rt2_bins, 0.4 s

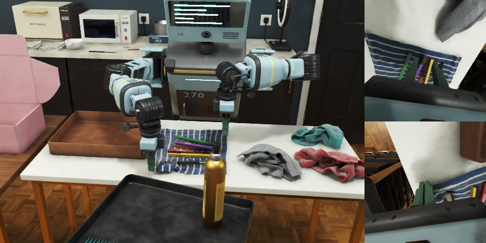R 672 -155 830, 1 1 -100, -100 0 -1, 2. L 513 87 902, 1 1 -100, 100 0 1, 33. Base. Camera 1674 38 1477, -90 -8 -43, -9 100 1

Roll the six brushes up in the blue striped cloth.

0 130 128 124 128 128 128 245 128 128 128 128 128 128 179 128 128 128
